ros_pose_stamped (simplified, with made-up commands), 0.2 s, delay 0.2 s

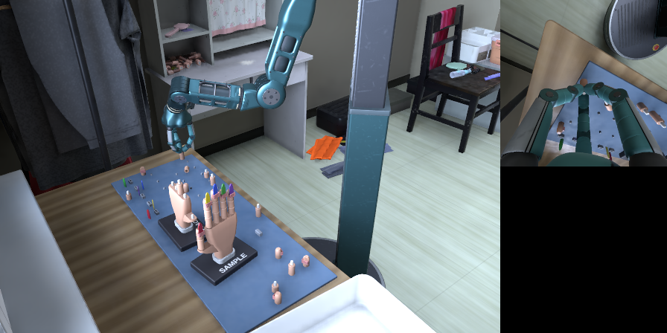R 475 52 51, -1 0 -100, -71 71 1, 3, tips 0 -9 152, 9 5 152, -9 5 152. Base. Camera -41 1267 783, 19 -82 -53, -98 -20 -4
pose: {position: {x: 0.4753, y: 0.0517, z: 0.0513}, orientation: {x: 0.382, y: -0.924, z: -0.002, w: 0.002}}
gripper: {position: 0.0029}
thumb: {thumb_x: 0.0000, thumb_y: -0.0087, thumb_z: 0.1521}
index: {index_x: 0.0088, index_y: 0.0051, index_z: 0.1522}
middle: {middle_x: -0.0090, middle_y: 0.0052, middle_z: 0.1521}
base: {forward: 0.0000, left: 0.0000, turn_left: 0.000}

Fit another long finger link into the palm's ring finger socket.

pose: {position: {x: 0.4726, y: 0.0581, z: 0.0793}, orientation: {x: 0.384, y: -0.923, z: -0.002, w: 0.002}}
gripper: {position: 0.0000}
thumb: {thumb_x: 0.0000, thumb_y: -0.0027, thumb_z: 0.1494}
index: {index_x: 0.0010, index_y: 0.0012, index_z: 0.1483}
middle: {middle_x: -0.0017, middle_y: 0.0011, middle_z: 0.1480}
base: {forward: -0.0001, left: 0.0000, turn_left: 0.000}
